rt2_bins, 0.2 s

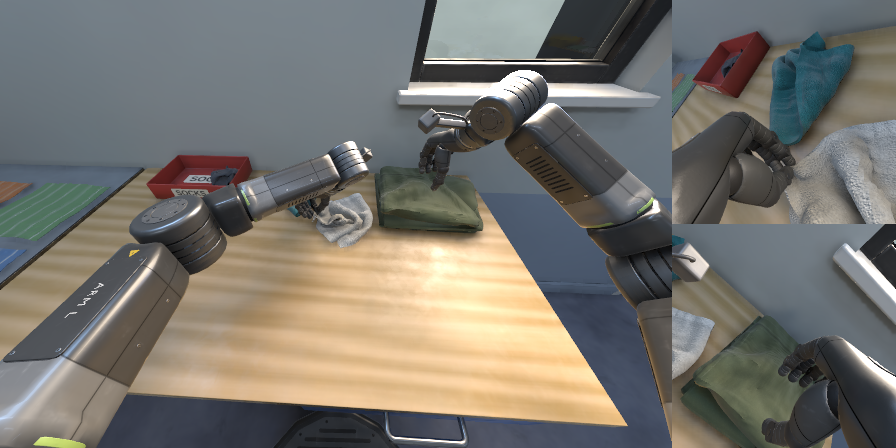R 625 -215 967, 4 1 -100, 100 8 4, 52, tips 15 13 124, 21 80 125, 4 81 125, -12 81 122, -28 83 109. L 634 63 844, 2 1 -100, -61 -79 -2, 0, tips 14 -46 121, 21 -57 126, 3 -56 124, -12 -51 122, -27 -53 109. Base. Head 1 36. Camera 161 0 1271, 70 2 -71, 2 -100 0

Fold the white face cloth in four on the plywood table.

0 128 128 128 128 128 128 116 128 128 128 128 128 128 128 128 128 128 128 128 128 128 128 129 131 135 130 124 101 255 128 128 128 128 128 128 128 128 128 128 129 128 128 128 128 128 128 128 128 128
